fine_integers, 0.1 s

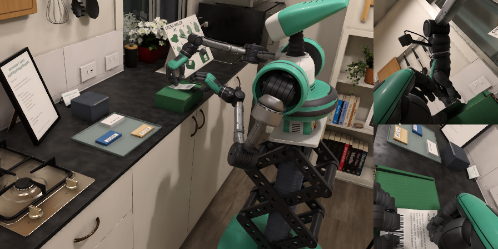R 575 -20 981, 0 -1 -100, 54 84 -1, 0, tips 13 39 122, 22 47 125, 4 48 124, -12 51 122, -28 52 110. L 481 -27 998, 93 3 -37, -37 0 -93, 28, tips 14 -24 124, 21 -67 125, 4 -67 125, -13 -67 121, -27 -70 109. Base. Camera -172 1481 1631, 37 -81 -46, -90 -44 6
57523,-1967,98056,-8825,-30148,207,0,1311,3936,12242,2169,4743,12473,379,4834,12417,-1216,5128,12199,-2766,5247,10964,48096,-2728,99807,-14958,14606,-9752,2821,1446,-2380,12410,2101,-6715,12531,449,-6689,12528,-1252,-6740,12127,-2716,-7002,10939,0,0,0

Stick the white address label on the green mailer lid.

57563,-2114,97334,-8816,-30082,343,0,1410,4166,12244,2230,5070,12595,363,4907,12533,-1217,5123,12201,-2767,5329,10963,45509,-2829,99660,-15019,14669,-9697,3292,1366,-1932,12447,2098,-6721,12529,452,-6696,12524,-1250,-6696,12131,-2722,-7018,10940,-2,-1,-1
